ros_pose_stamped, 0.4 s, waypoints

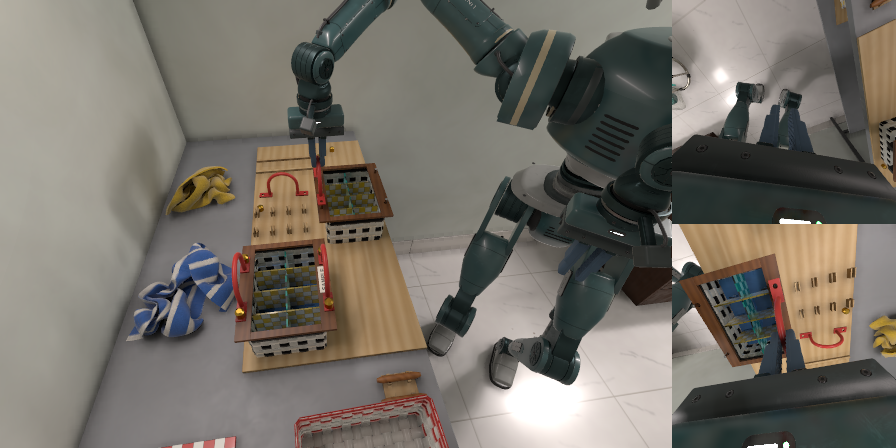R 277 -567 194, -1 0 -100, 60 -80 0, 8. L 338 -53 204, 0 0 -100, -2 -100 0, 14. Base. Camera 786 -228 614, -60 -35 -72, -50 87 0
right_pose: {position: {x: 0.2770, y: -0.5674, z: 0.1936}, orientation: {x: -0.948, y: -0.318, z: 0.007, w: 0.000}}
right_gripper: {position: 0.0077}
left_pose: {position: {x: 0.3382, y: -0.0527, z: 0.2037}, orientation: {x: 1.000, y: -0.010, z: -0.001, w: 0.001}}
left_gripper: {position: 0.0137}
base: {forward: 0.0000, left: 0.0000, turn_left: 0.000}

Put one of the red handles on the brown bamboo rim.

right_pose: {position: {x: 0.2773, y: -0.5673, z: 0.1761}, orientation: {x: -0.948, y: -0.319, z: 0.007, w: 0.001}}
right_gripper: {position: 0.0000}
left_pose: {position: {x: 0.3382, y: -0.0528, z: 0.2037}, orientation: {x: 1.000, y: -0.010, z: -0.001, w: 0.001}}
base: {forward: 0.0000, left: -0.0001, turn_left: 0.000}
